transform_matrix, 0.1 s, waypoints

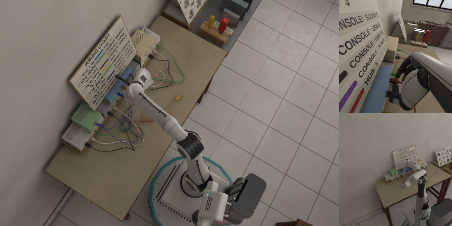R 669 -304 115, 44 -6 -90, -15 -99 0, 9, tips 21 46 154, 25 90 157, 9 63 97, -14 58 85, -31 57 77. Base. Camera 137 379 1973, 12 -31 -94, -86 -51 6
matrix: 0.887 -0.154 0.435 0.669 -0.140 -0.988 -0.064 -0.304 0.440 -0.005 -0.898 0.115; gripper: 0.009; thumb: 0.021 0.046 0.154; index: 0.025 0.090 0.157; middle: 0.009 0.063 0.097; ring: -0.014 0.058 0.085; little: -0.031 0.057 0.077
base: 0.000 0.000 0.000

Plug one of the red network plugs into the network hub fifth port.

matrix: 0.888 -0.122 0.443 0.666 -0.111 -0.993 -0.051 -0.306 0.445 -0.004 -0.895 0.114; thumb: 0.023 0.046 0.154; index: 0.025 0.089 0.157; middle: 0.009 0.062 0.103; ring: -0.014 0.058 0.088; little: -0.030 0.056 0.079
